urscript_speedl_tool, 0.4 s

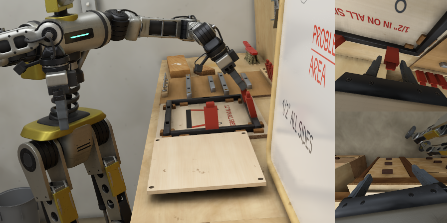R -287 334 1161, 0 100 1, -20 -1 98, 110. L 208 402 1604, 53 85 -1, 2 0 100, 51. Base. Camera 492, -3 28 96, 100 10 0

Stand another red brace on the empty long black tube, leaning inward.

speedl(in_tool([0.000, 0.000, 0.000, 0.00, 0.00, 0.00]), a=5) # right
rq_move(0) # right
speedl(in_tool([-0.076, 0.039, -0.106, 0.00, 0.00, 0.00]), a=5) # left
rq_move(137) # left
set_base([0.000, 0.000, 0.000])
